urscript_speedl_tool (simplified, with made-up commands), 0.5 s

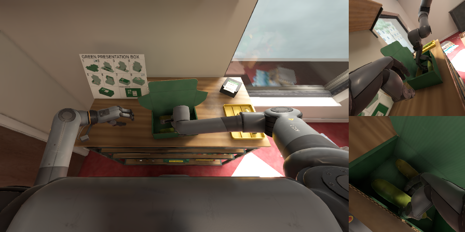R 4 660 318, 1 94 -34, -12 33 93, 49, tips 16 14 124, 27 79 124, 6 79 125, -15 79 121. L -242 524 297, 38 90 20, -81 43 -41, 37, tips 17 -20 123, 26 -73 124, 6 -73 125, -13 -41 67. Base. Head 0 58. Camera 1490, 0 85 53, 100 0 0

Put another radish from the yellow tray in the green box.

right: speedl(in_tool([-0.003, -0.011, -0.047, 0.02, -0.01, 0.01]), a=5)
right: rq_move(125)
right: set_thumb([0.000, 0.000, 0.000])
right: set_index([0.000, 0.000, 0.000])
right: set_middle([0.000, -0.003, 0.000])
right: set_ring([0.000, 0.000, 0.000])
left: speedl(in_tool([0.000, 0.000, 0.000, 0.00, 0.00, 0.00]), a=5)
left: rq_move(158)
left: set_thumb([0.000, 0.000, 0.000])
left: set_index([0.000, 0.000, 0.000])
left: set_middle([0.000, 0.000, 0.000])
left: set_ring([0.000, 0.000, 0.000])
set_base([0.000, 0.000, 0.000])
set_head([0.00, 0.00])
